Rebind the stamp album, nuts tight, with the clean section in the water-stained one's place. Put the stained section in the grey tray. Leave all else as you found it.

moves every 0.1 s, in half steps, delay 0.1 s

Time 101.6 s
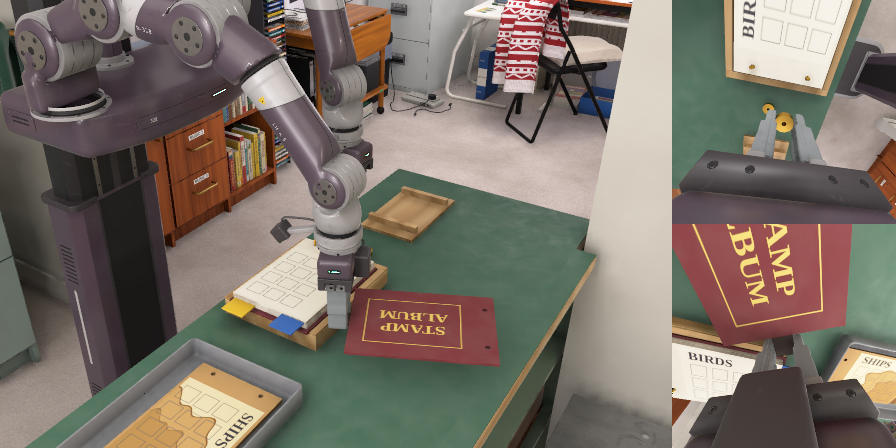C531 R504675468500600500486500401027e460569494 L507665539500600500416500555024e487545563

R475488508499464498500
R472494511499464498500
R464496513498464501500
R457496515498462501500
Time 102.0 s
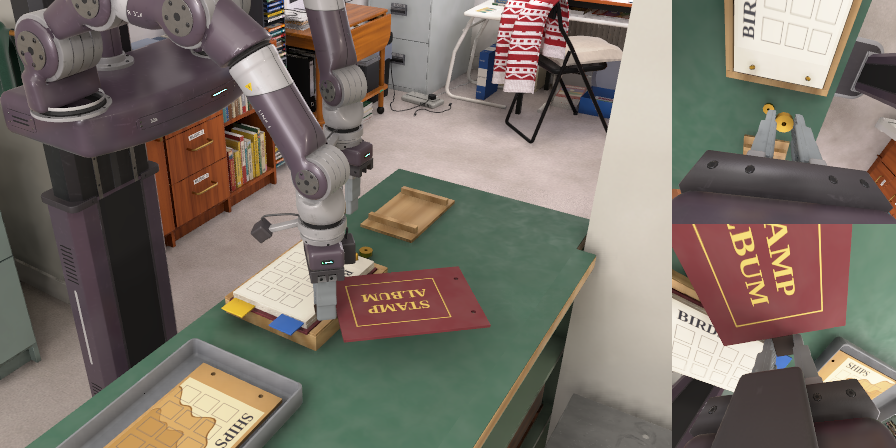C531 R497672470500600500518500402027e458563494 L507665539500600500416500555024e487545563

R457496515500462500500
R458498513500464500500
R458498513500464500500
R456498513499464498500
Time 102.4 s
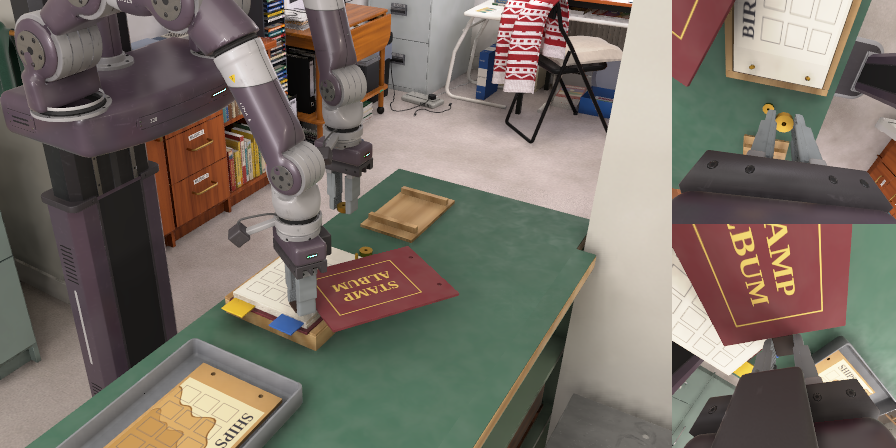C531 R489672472500600500542500409027e455558495 L507665539500600500416500555024e487545563

R457498515499464498500
R457498515500464500500
R458498515500464500500
R460498514500464500500
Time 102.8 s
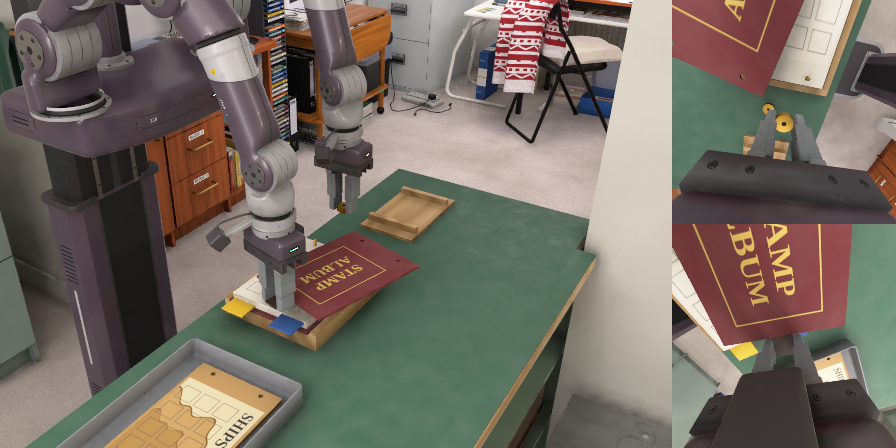C531 R479672476500600500568500427027e451554495 L507665539500600500416500555024e487545563

R464498513500468500500
R472504511500476500500
R480510508500486500500
hold
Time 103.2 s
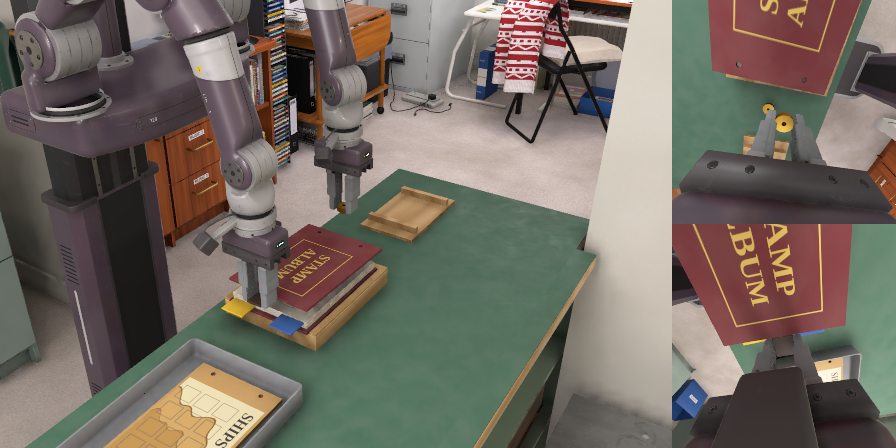C531 R472673478500600500582500443027e449552495 L507665539500600500416500555024e487545563

R497500503
R499498502502500499500
hold
hold
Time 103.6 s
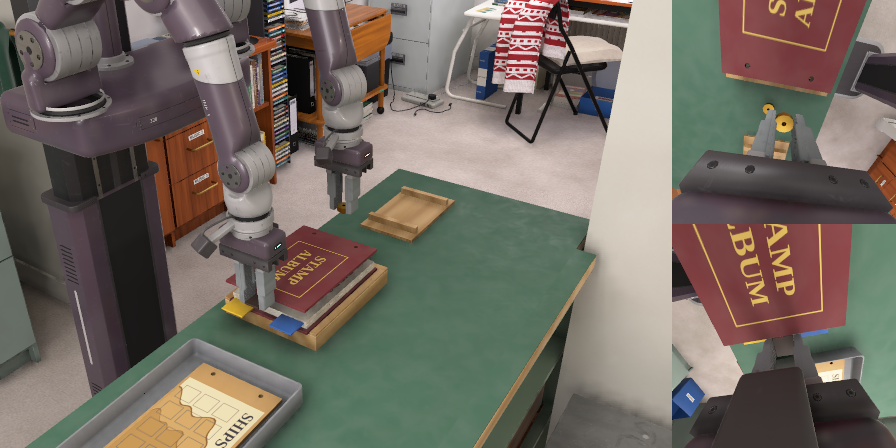C531 R472674478500600500583500444027e449552495 L507665539500600500416500555024e487545563

R499504504
R500512506
R500514506
R501512504
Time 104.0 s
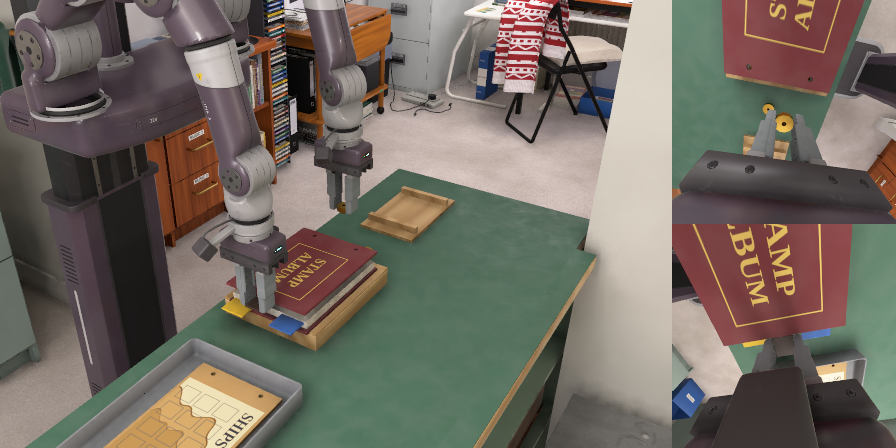C531 R472675478500600500583500444027e449553495 L507665539500600500416500555024e487545563

R501516502
R499520502
R499514502
hold
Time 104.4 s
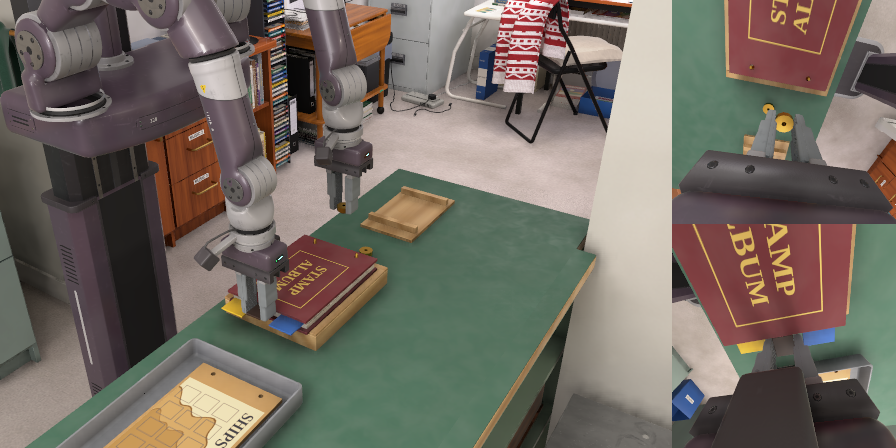C531 R472680479500600501583500444027e450557494 L507665539500600500416500555024e487545563

hold
R498500501498500499517
hold
hold
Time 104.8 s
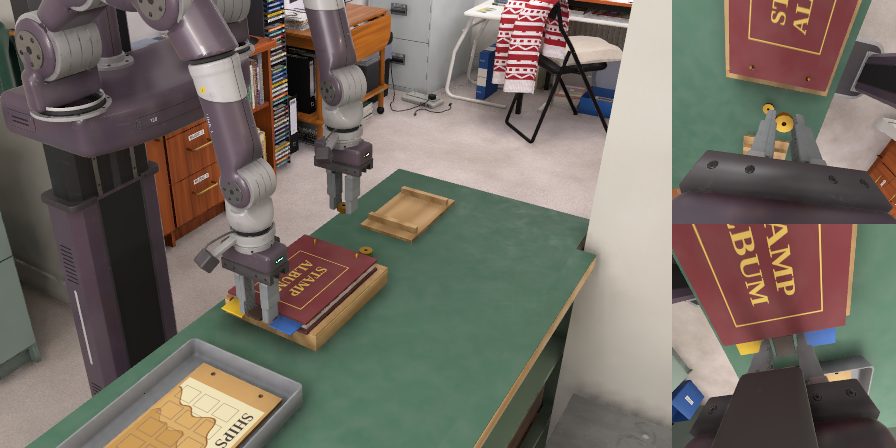C531 R472680479500600500583500444044e451558494 L507665539500600500416500555024e487545563

R499498502
R499492502 L499498498500498500500
R498474501 L504504484500482500500
R495452497500500500517 L509510466500462500500
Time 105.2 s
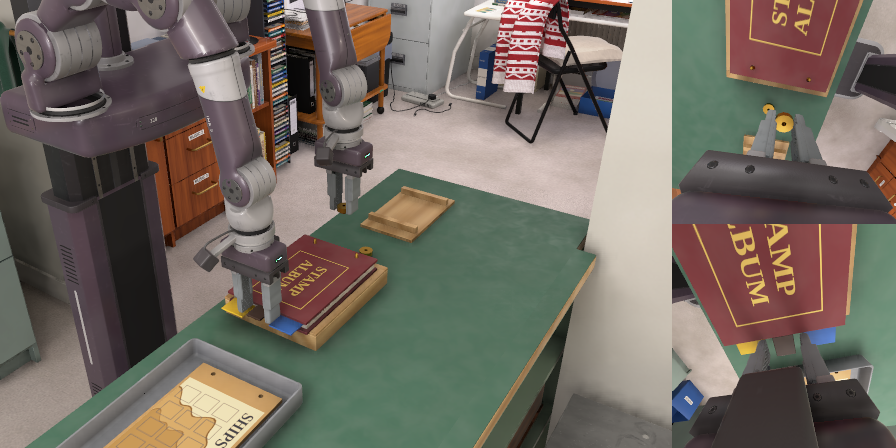C531 R472680479500600500583500444044e450557494 L507665539500600500416500554024e487545563

R482432482 L514516443500440500500
R469422466500500500531 L517520430498428501500
R459424454 L516518435498428499500
R456430451501500502510 L512518448498432499500
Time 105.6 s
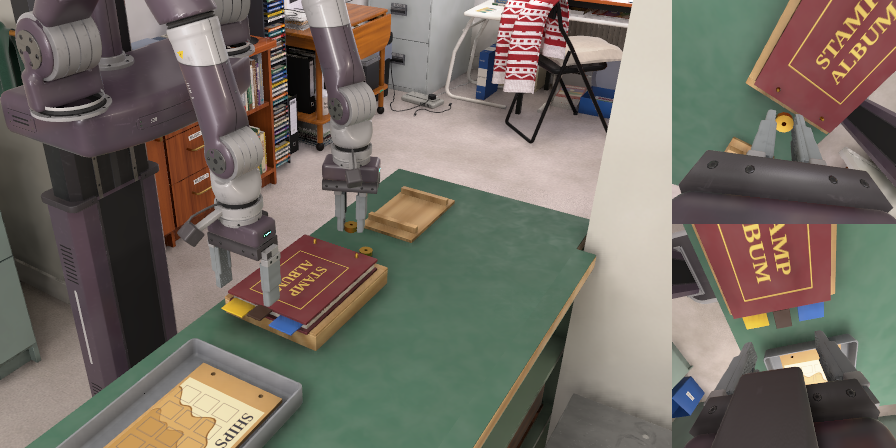C531 R467665474501600500583499444083e444546494 L511669526499600500401499510024e488552557

R462442457 L507522467498436499500
R470458469 L504526484498442501500
R483478486 L503516495498464501500
R495492497
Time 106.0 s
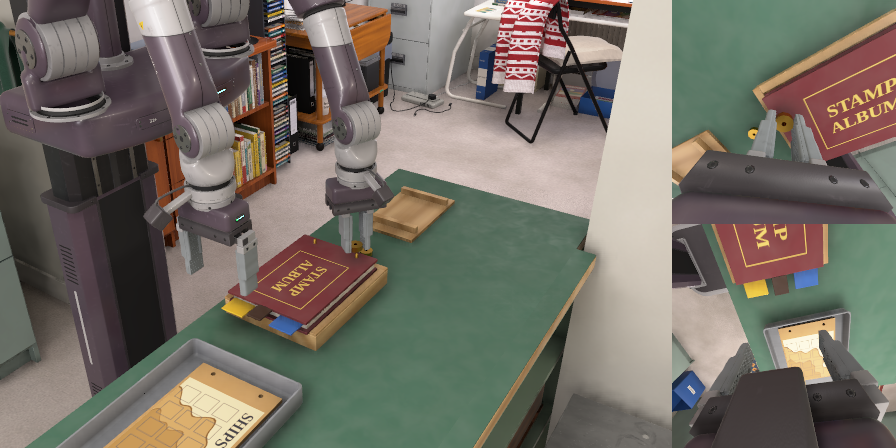C531 R460654465501600500583500444094e435537492 L512674519500600500406500466024e488560552

hold
R499498502 L499498504
hold
hold
hold
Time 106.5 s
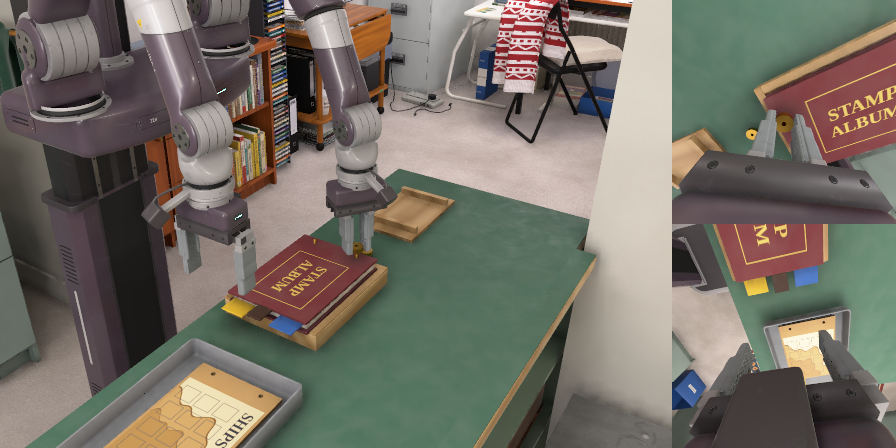C531 R460654465500600500583500444094e434537492 L512674519500600500407500464024e489560552

L499498504
hold
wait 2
L499502504
L497506505
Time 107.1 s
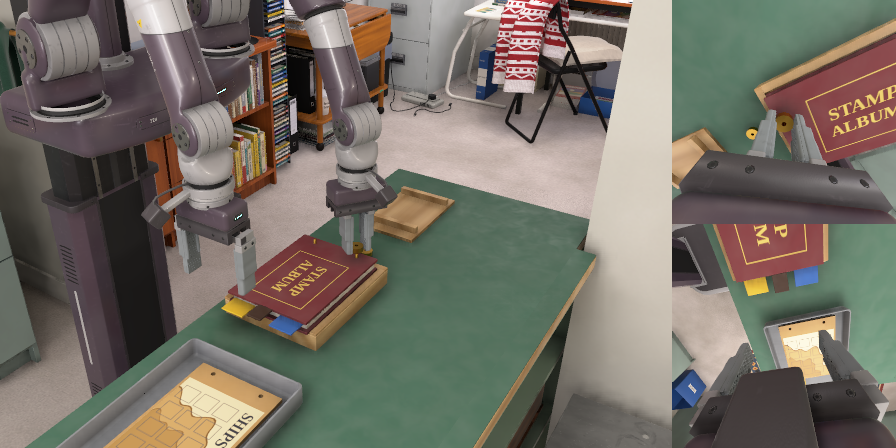C531 R460654465500600500583500444094e434537492 L512674519500600500407500464024e489560552

L499508504
L499506502
L499510502
L499514502
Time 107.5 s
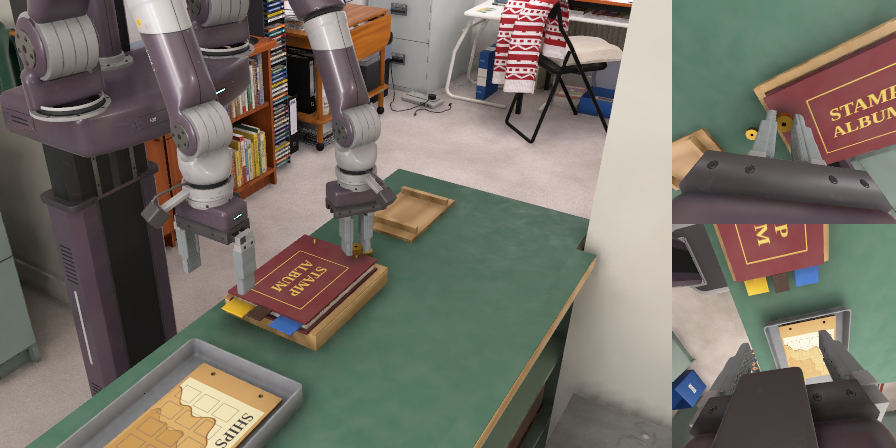C531 R460654465500600500583500444094e435537492 L512675520500600499407500464023e489561552

hold
hold
hold
hold
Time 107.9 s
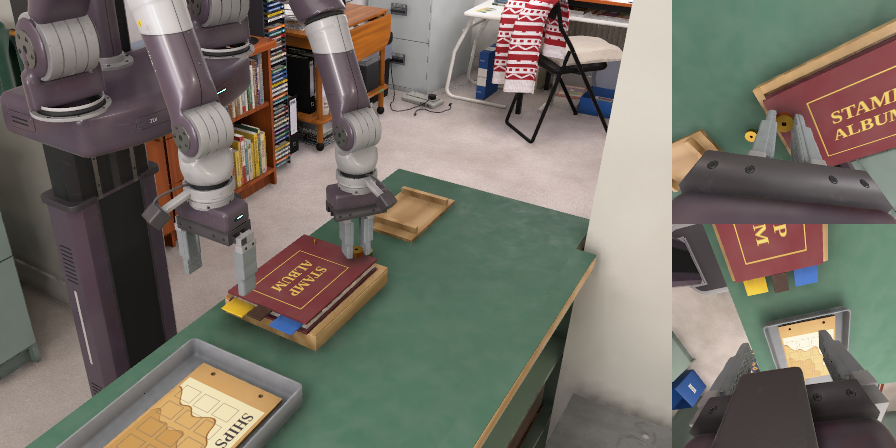C531 R460654465500600500583500444094e435537491 L512677519500600500407500464023e489562552

L499504504500548500500
L501504504502598499500
L501504504501618498500
L501504504499620498500
